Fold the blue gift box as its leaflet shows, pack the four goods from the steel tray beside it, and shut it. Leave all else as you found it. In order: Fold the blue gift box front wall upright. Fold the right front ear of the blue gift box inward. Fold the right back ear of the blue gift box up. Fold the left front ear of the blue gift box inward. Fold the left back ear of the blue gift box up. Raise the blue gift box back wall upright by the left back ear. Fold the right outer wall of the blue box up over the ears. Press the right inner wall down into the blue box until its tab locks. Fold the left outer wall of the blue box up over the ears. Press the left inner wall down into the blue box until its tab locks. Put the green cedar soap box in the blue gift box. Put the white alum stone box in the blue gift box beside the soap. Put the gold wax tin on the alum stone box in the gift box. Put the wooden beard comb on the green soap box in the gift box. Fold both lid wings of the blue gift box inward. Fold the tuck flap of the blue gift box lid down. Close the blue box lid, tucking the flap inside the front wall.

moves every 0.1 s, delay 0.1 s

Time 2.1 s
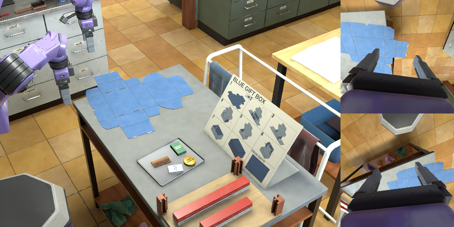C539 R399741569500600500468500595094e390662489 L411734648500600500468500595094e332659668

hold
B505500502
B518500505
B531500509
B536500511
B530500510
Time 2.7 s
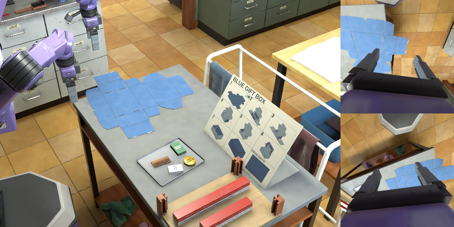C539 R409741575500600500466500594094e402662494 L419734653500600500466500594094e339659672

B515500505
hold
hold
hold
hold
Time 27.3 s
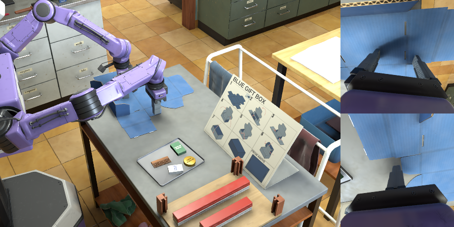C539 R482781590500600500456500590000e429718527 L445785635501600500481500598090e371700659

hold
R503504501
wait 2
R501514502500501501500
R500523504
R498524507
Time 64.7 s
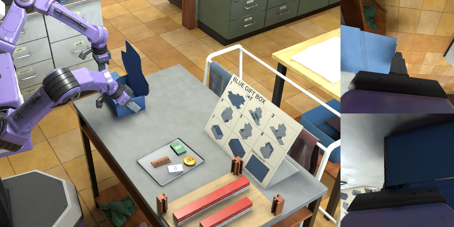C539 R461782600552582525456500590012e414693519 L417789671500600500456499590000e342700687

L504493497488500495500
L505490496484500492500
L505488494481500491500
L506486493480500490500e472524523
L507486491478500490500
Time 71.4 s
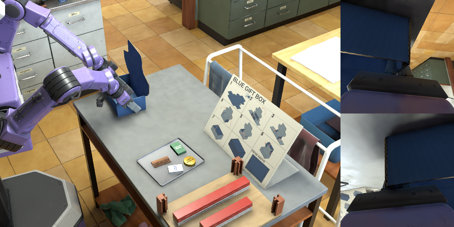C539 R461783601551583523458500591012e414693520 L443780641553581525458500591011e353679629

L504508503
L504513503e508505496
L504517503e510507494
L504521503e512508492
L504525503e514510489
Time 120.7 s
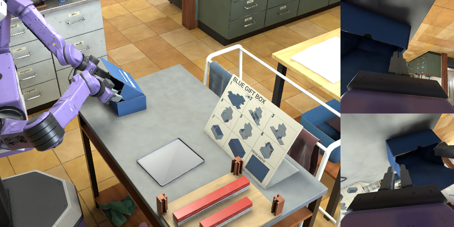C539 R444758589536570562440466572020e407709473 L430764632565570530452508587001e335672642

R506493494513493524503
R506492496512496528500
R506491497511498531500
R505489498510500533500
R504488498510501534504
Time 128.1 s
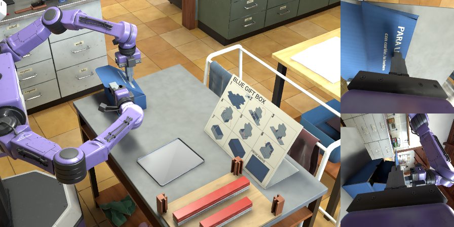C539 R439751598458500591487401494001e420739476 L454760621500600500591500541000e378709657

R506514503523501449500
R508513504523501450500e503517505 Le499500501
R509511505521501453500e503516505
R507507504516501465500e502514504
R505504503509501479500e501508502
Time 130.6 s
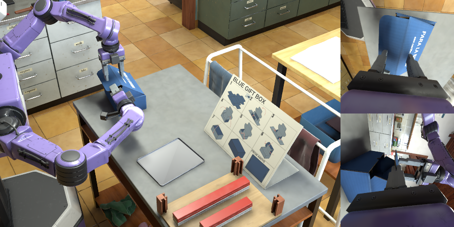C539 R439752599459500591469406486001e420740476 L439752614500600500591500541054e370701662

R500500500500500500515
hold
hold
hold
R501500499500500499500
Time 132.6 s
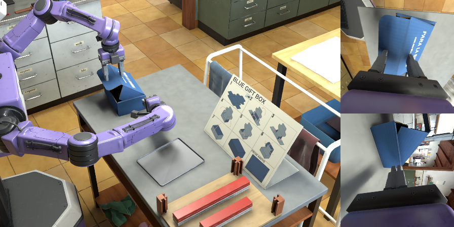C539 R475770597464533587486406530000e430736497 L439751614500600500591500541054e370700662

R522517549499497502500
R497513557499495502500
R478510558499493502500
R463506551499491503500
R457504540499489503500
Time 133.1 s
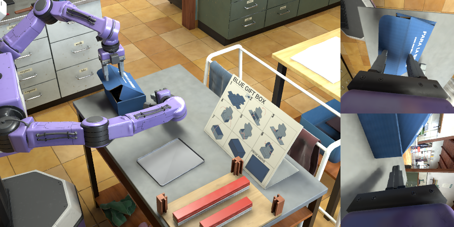C539 R475775617457534583486406531000e433741521 L439751614500600500591500541054e370700662

R466502525
R479501513
R491500505500498501500
hold
hold
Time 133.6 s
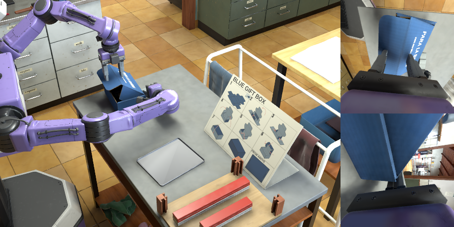C539 R467775623450534580486406531000e433740524 L439751614500600500591500541054e370700662

hold
R499500499 L503507501
R498500499 L506513503501501499500
L508514504502501495500
L508511504504500491492
L507508503507500485500
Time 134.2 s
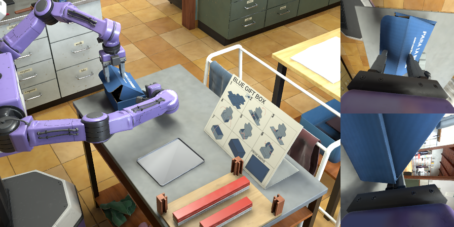C539 R466775623450533580486406531000e433740523 L440754614502600501591498541054e371701663

L506506503509500481487e488494510
L505506502509500479500e487493510
L505506502509500479500e488493509
L503507502508500481500e489493506
L501508501508500483500e491493504
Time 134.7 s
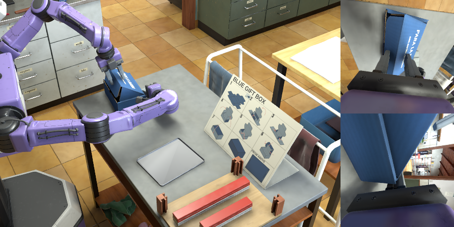C539 R466775623450533580486406531000e433740523 L442757615526596511587472540042e366698666

L499510500507500484500
L497513499507500485500
L496514499507500485500
L496515499507500486500
L497511499505500490500
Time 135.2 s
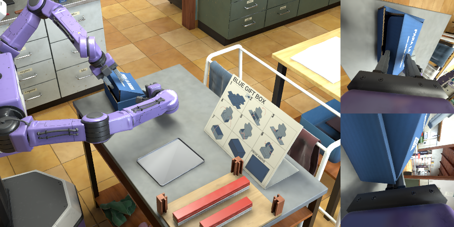C539 R466775623450533580486406531000e433740523 L441761615545587520579451536041e363695666

L499507500
L500503500501500497500
hold
hold
L501501501
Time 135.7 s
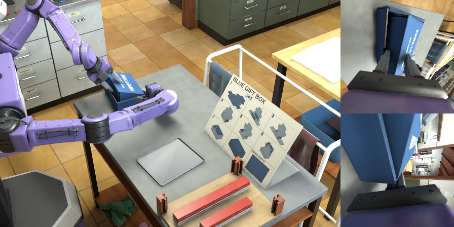C539 R466775623450533580486406531000e433740523 L440763614551583523576445534042e363695666

L501501501500500501503
L499503500497500508500
L497505499493500515506e508512505
L495507498490500521500e511515506
L493510497489500523505e513517505
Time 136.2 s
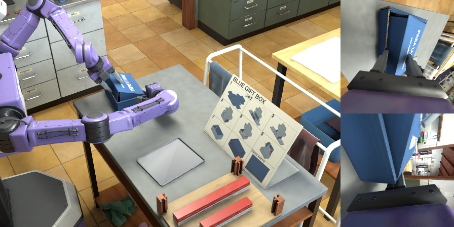C539 R466775623450533580486406531000e433740523 L439764614541590518582455537049e364697667

L492511496489500524500e514517502
L492511496489500524505
L493511496489500524500
L494510497489500523500
L496508497491500517500
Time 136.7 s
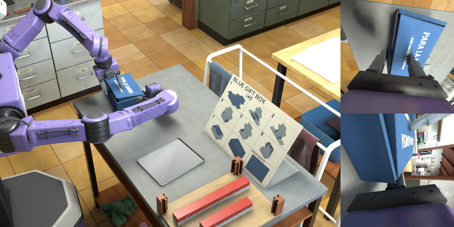C539 R466775623450533580486406531000e433740523 L437767613511599505590488541060e369703667

hold
hold
L499501499499501502500
hold
hold
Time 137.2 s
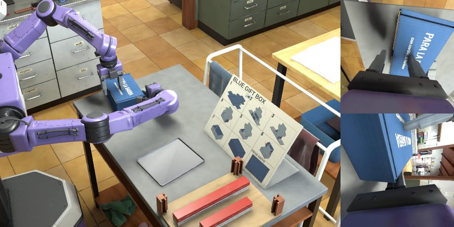C539 R466775623450533580486406531000e433740523 L436768613502600501591498541060e371705666

hold
R514490487500500500510 L499482499499500502500
R527479473500500500519 L498464501499498503500e494489495
R535468457 L491455513499491502500e484482504
R533463447500500500515 L481459527500483501503e473480515
R529460441 L474466540500477500500
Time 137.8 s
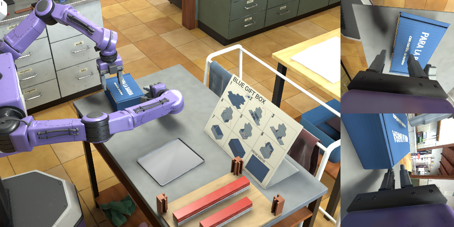C539 R474769614450533580487406531032e433739522 L435759614500600500589500545059e367700667

R524458440500500500536 L470470545500473500500
R517452441 L470471547500472501500
R510450447 L469472547500472501507e456485523
R504461462 L469472547500472501500e456488522
R501477479 L470473545500473501500e458491519
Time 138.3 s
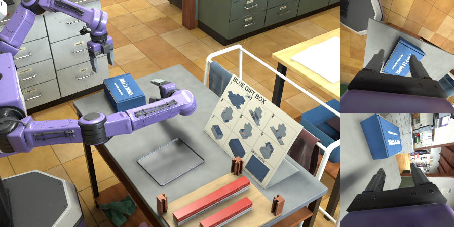C539 R482752592450533580487406531070e432732512 L424747632500600500568500573069e351694677

L478481533500480501500
L487489519
L495496508
hold
hold
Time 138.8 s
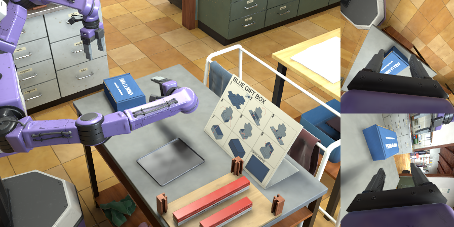C539 R482748589450533580487406531070e432731511 L417741642500600500552500586069e343692680

hold
hold
hold
hold
hold
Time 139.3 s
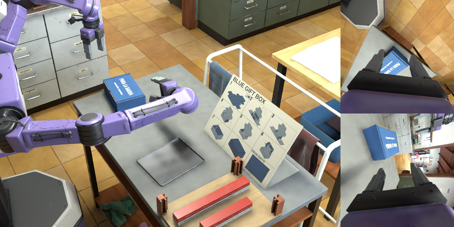C539 R482748589450533580487406531070e432731511 L417741642499600500551500586069e343692680

hold
hold
hold
hold
hold
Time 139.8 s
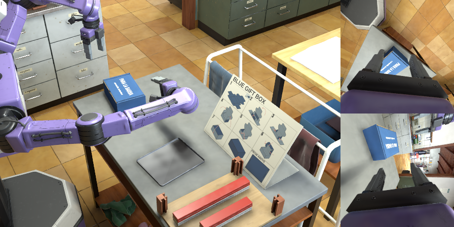C539 R482748589450533580487406531070e432731511 L417741642499600500551500586069e343692680

done
